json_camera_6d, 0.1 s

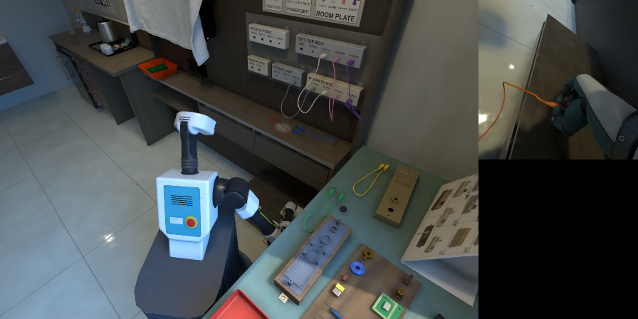R 289 398 1643, 10 75 65, -45 -55 70, 1, tips 18 34 107, 19 55 108, 6 45 62, -10 43 56, -22 41 51. Base. Camera 1643, -7 -73 -68
{"arm": {"position": [0.289, 0.398, 1.643], "rotation": [-0.885, 0.363, -0.290, -0.455, -0.548, 0.702], "gripper": 0.001, "thumb": [0.018, 0.034, 0.107], "index": [0.019, 0.055, 0.108], "middle": [0.006, 0.045, 0.062], "ring": [-0.010, 0.043, 0.056], "little": [-0.022, 0.041, 0.051]}, "base": [0.000, 0.000, 0.000]}

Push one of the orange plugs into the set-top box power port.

{"arm": {"position": [0.293, 0.399, 1.664], "rotation": [-0.797, 0.458, -0.393, -0.587, -0.437, 0.682], "gripper": 0.000, "thumb": [0.018, 0.038, 0.105], "index": [0.020, 0.050, 0.105], "middle": [0.006, 0.045, 0.063], "ring": [-0.010, 0.044, 0.056], "little": [-0.022, 0.041, 0.051]}, "base": [0.000, 0.000, 0.000]}
